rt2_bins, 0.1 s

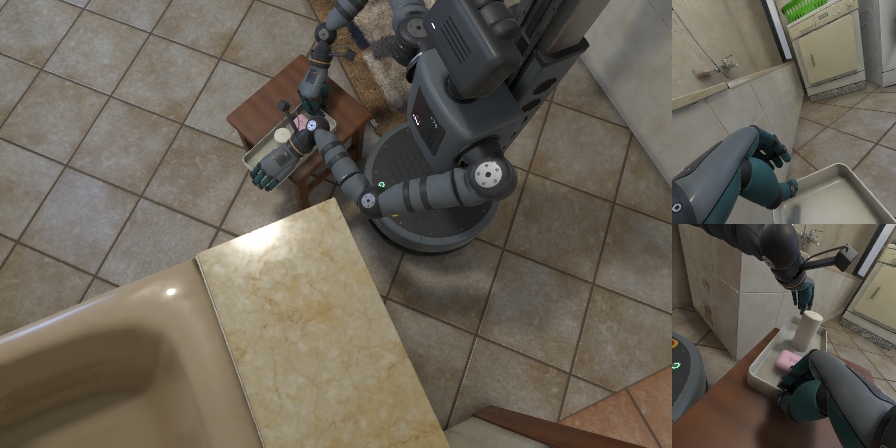R 259 -291 345, -7 36 -93, 88 45 11, 0, tips 15 41 124, 20 53 125, 2 52 125, -13 51 121, -27 50 109. L 500 -157 387, 43 -16 -89, -85 -40 -34, 25, tips 15 -27 125, 21 -67 125, 4 -67 125, -13 -67 122, -28 -69 109. Camera 508 394 1576, -11 -27 -96, -92 40 0

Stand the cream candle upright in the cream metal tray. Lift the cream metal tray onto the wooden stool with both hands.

0 127 127 128 128 128 128 255 128 128 128 128 128 128 128 128 128 128 128 128 128 128 128 128 128 128 128 128 128 189 128 128 128 128 128 128 128 128 128 128 128 128 128 128 128
